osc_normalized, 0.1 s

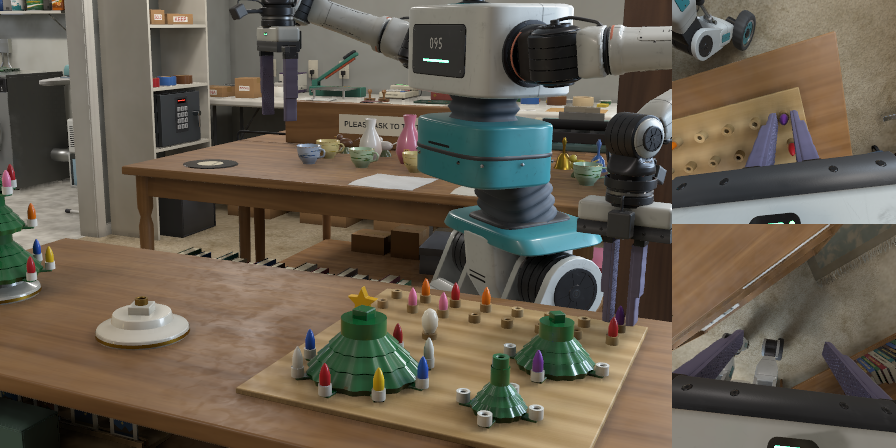R 404 -176 1032, 0 0 -100, 0 -100 0, 128. L 127 528 794, 0 0 -100, -56 83 0, 21. Base. Camera 955 1465 1203, -37 -90 -23, -92 38 0

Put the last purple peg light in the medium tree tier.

[0.000, 0.000, 0.000, 0.000, 0.000, 0.000, -1.00, 0.000, 0.000, 0.000, 0.000, 0.000, 0.000, 0.93, 0.000, 0.000, 0.000]
